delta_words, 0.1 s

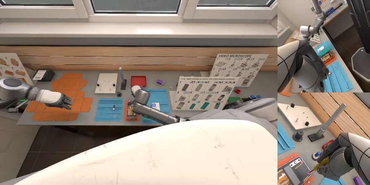R -27 717 382, 2 100 7, -38 -6 92, 4, tips 17 38 134, 26 59 135, 8 58 135, -11 38 70. L -406 556 219, 17 98 0, -98 17 0, 0, tips 23 -48 87, 19 -52 135, 6 -47 80, -11 -44 71. Base. Head -18 60. Camera 829, 0 87 50, 100 0 0

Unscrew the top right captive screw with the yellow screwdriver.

R right 1 down 2 away 1 ccw 8 close 4t503517494i498491496m499490495r500500500 L away 1t500500500i499500500m500500500r500500500 B500500500 E501500
